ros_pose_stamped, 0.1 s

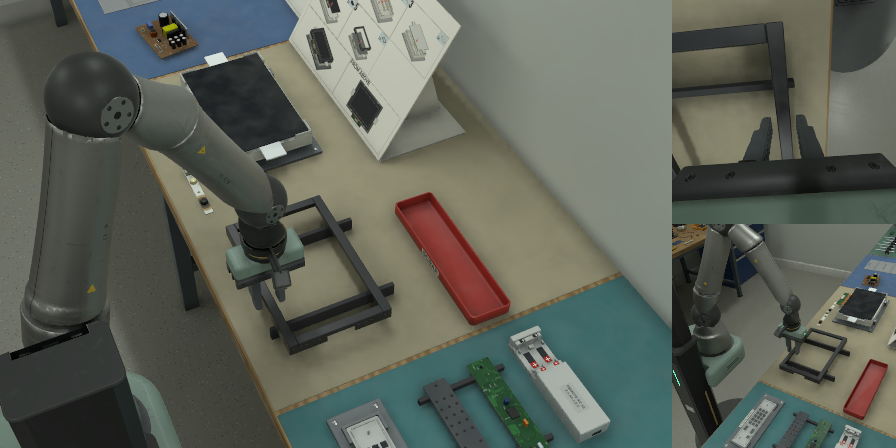R 167 -321 49, 0 0 -100, 0 100 0, 28. Base. Camera -701 -29 1220, 61 -29 -74, -43 -90 0
pose: {position: {x: 0.1670, y: -0.3213, z: 0.0492}, orientation: {x: 0.001, y: 1.000, z: 0.000, w: 0.000}}
gripper: {position: 0.0282}
base: {forward: 0.0000, left: 0.0000, turn_left: 0.000}

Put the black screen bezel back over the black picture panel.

gripper: {position: 0.0002}
base: {forward: 0.0001, left: 0.0000, turn_left: 0.000}
